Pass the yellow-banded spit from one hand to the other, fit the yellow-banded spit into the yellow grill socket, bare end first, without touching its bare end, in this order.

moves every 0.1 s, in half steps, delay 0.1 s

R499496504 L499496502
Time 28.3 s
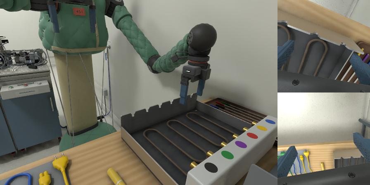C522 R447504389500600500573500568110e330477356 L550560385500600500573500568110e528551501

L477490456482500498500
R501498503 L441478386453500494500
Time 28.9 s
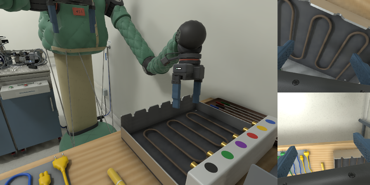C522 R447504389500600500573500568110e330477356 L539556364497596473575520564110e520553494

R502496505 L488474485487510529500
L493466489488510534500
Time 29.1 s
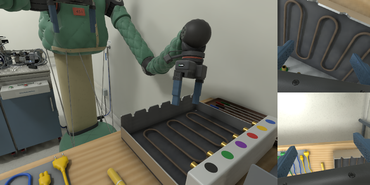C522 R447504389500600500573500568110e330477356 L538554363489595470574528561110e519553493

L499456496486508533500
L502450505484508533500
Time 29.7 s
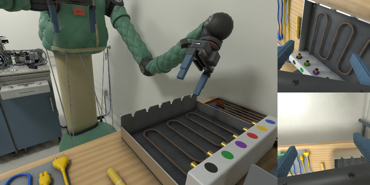C522 R447504389500600500573500568110e330477356 L538539365453577456562564545110e516553491

L488444557470508519500e510528544
L481448565467508516500e503538552
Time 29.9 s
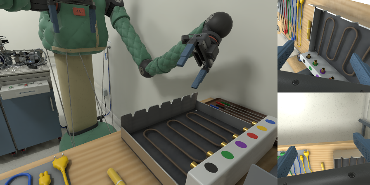C522 R447504389500600500573500568110e330477356 L538533371446568449558573536110e515557494

R511498506 L473458571466506511500
R524502509498502499500 L464470576466504505500
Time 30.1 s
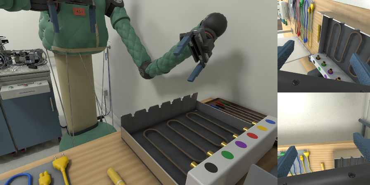C522 R448504389500600500573500568110e330477356 L535528378442558443555580525110e515562501

R550510516496502499500 L458490583467502497500
R577516521495504496500 L456514582472496490500
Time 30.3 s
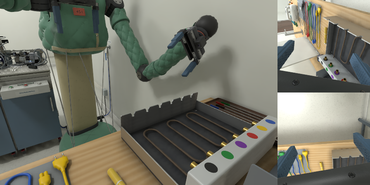C522 R453505391501600499574500567110e337478354 L530525388442549435555582512110e508572511

R595518525495504496500 L459538574482490485500
R601520527495504496500 L465558568492486482500e445558584
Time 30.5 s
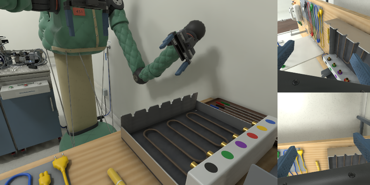C522 R460507392502600498575500566110e342480354 L527528395445547431558581509110e505576516

R605520527493504495500 L472574562501480479500e449550584
R607520527494504494500 L480586557510478478500e455542584
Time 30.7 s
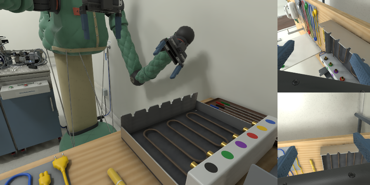C522 R472509395503600496576501565110e353482353 L523535401453549427563577511110e499583526

R604520529494504494500 L490588552514476479500e466532577
R603522528493506495500 L496590552517476481500e471528575
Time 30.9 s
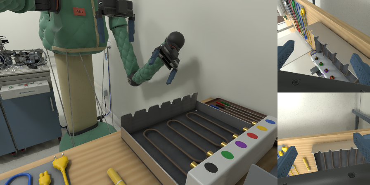C522 R486513398505600493577501564110e371484353 L522548408467558425569569523110e492590540

R603520526493506495500 L503588552521476484500
R607520527494504494500 L506586553522476485500
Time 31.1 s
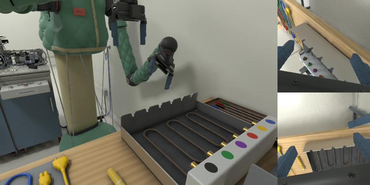C522 R498515401506599491579501562110e383486355 L522558414478565427570562534110e489592548

R605520527494504494500 L507566545519482488500
R605520527494504494500 L505546534513488492500
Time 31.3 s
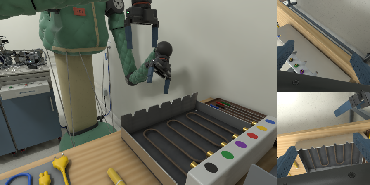C522 R509518404508599489580501560110e394487357 L523566419487571431570556544110e487594555

R605522527494504494500 L503524520508492496500
R605520527494504494500
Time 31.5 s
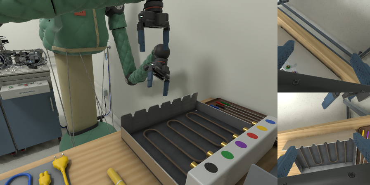C522 R518520406509599487580501559110e399487359 L523569421490573433570554547110e487594556

R599520525493504495500
R595518525495504496500
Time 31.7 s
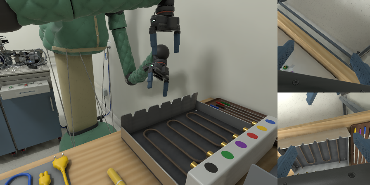C522 R532523409510598484582501558110e415488364 L523569421490574433570553548110e486594557

R577512521496504494500
R552508514
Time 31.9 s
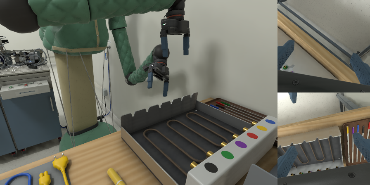C522 R542525412511598483583501556110e422488368 L523569421490574433570553548110e486594557

R525502507
R508498501499500497500
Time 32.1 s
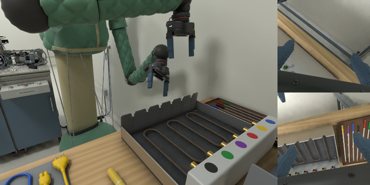C522 R545526413512598482583501556110e424488369 L523569421490574433570553548110e486594557

hold
hold
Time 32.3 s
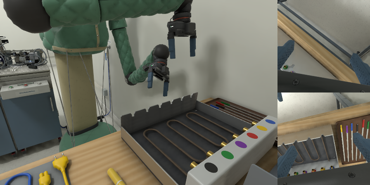C522 R545526412512598482583500556110e425488370 L523569421490574433570553548110e486594557

L497498501
hold
R497494503
L496496501
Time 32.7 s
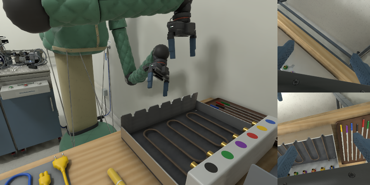C522 R545526412512598482583500556110e425488370 L523569421490574433570553548110e486594557

hold
L497496501
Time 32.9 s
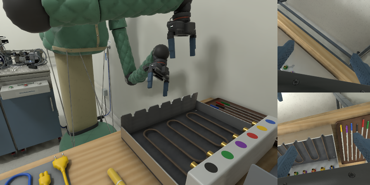C522 R545525413512598482583500556110e425488370 L523569421490574433570553548110e486594557

hold
R497496501500500500460
R503502499502500501460
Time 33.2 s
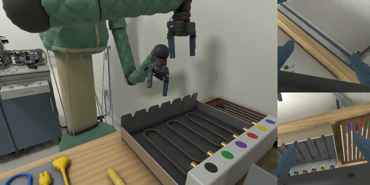C522 R545525413512598482583500556110e425488370 L523569421490574433570553548110e486594557

R511512493502500501460
R526528488505500504460
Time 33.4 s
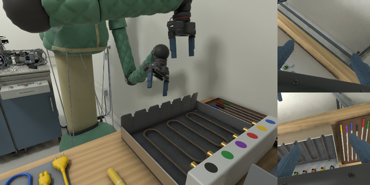C522 R546526412512598482583500556085e426488370 L523569421490574433570553548110e486594557

R538544482509500505460
R549556477511500506467
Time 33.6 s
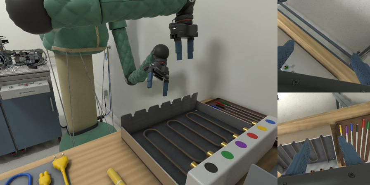C522 R550530411510598485583500556035e429490372 L523569421490574433570553548110e486594557

R553562476510500508500
R553562476510500508500
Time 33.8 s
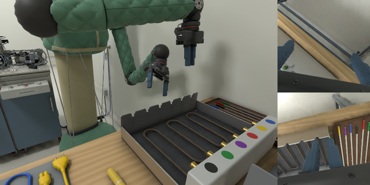C522 R554535409508599488583500556013e431492373 L523569421490574433570553548110e486594557

R556562475511500506500
R554560475511500506500
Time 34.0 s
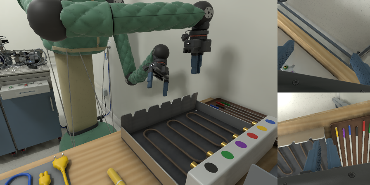C522 R560543406505600492583501556013e435494377 L523569421490574433570553548110e486594557

R551562476509500505500
R546562478508500503500e551530552
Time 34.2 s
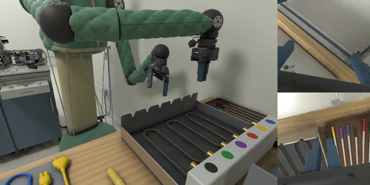C522 R568551402501600497583500556013e443498384 L523569422490574433570553548110e486594557

R536558483504500501500e545528548
R524546487e537522539
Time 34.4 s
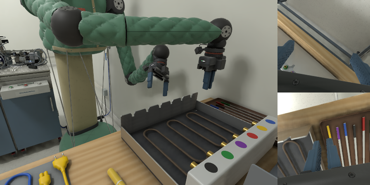C522 R572557400500600500583500556013e445499386 L523569422490574433570553548110e486594557

R514532490
R506516496
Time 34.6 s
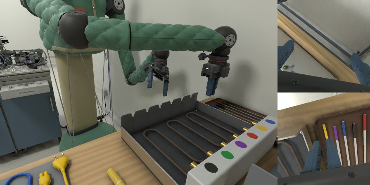C522 R575564399499600500583500556013e449502390 L523569422490574433570553548110e486594557

hold
R498498499
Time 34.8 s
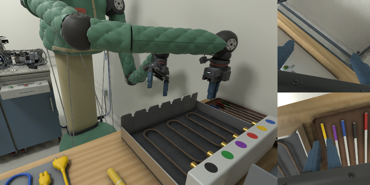C522 R576565398500600500583500556013e449502391 L523569422490574433570553548110e486594557

R498496499500500500500
hold
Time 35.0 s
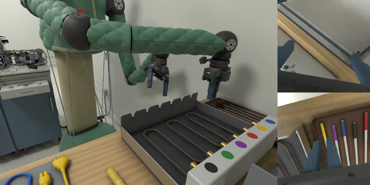C522 R576565398500600500583500556013e449502391 L523569422490574433570553548110e486594557

hold
R503498491499500497500
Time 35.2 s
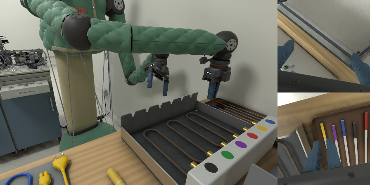C522 R576565398500600500583500556013e450502391 L523569422490574433570553548110e486594557

R516500474495500496500
R530504451490500492500
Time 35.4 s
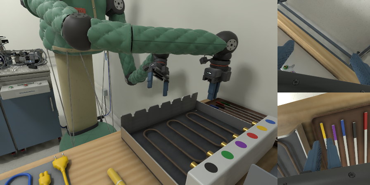C522 R577565397501600499583500556013e451502392 L523569422490574433570553548110e486594557

R545508433485500488500
R550512426481500487500
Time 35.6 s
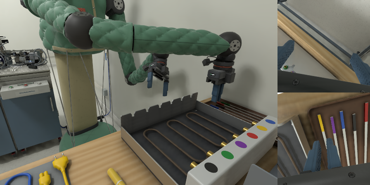C522 R581566391504600495583500556013e454500394 L523569422490574433570553548110e486594557

R549514428481500487500
R534522446486500491500
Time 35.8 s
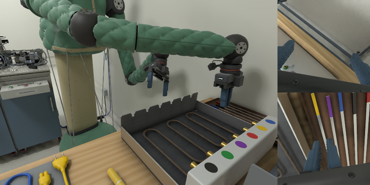C522 R587568383508599489583500556013e457499397 L523569422490574433570553548110e486594557

R517532470491500495500
R504536489495500496500
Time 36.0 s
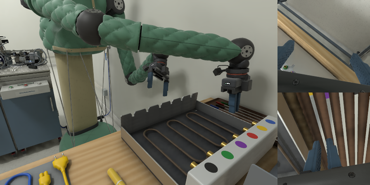C522 R591570378510598485583500556013e459498399 L523569422490574433570553548110e486594557

R499528497
R497520501
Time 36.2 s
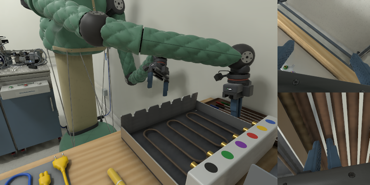C522 R592575377511598484583500556013e460500401 L523569422490574433570553548110e486594557

R497512501
R497506501
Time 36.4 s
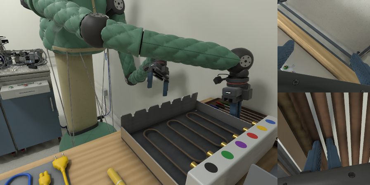C522 R592578377511598483583500556013e461502402 L523569422490574433570553548110e486594557

R496500501
R496496501500500500487
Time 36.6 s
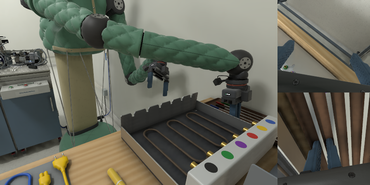C522 R592579377512598483583500556013e461502402 L523569422490574433570553548110e486594557

hold
hold
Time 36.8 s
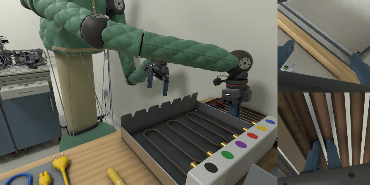C522 R592579377511598483583500556013e461502403 L523569422490574433570553548110e486594557

hold
hold
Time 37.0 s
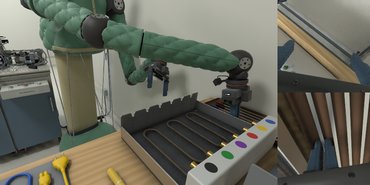C522 R592579377511598483583500556005e461502403 L523569422490574433570553548110e486594557

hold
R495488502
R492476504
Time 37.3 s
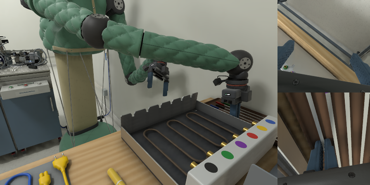C522 R592579377511598483583500556005e461502403 L523569422490574433570553548110e486594557

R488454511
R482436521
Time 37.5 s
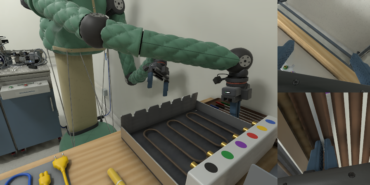C522 R591576377511598483583500556005e460501401 L523569421490574433570553548110e486594557

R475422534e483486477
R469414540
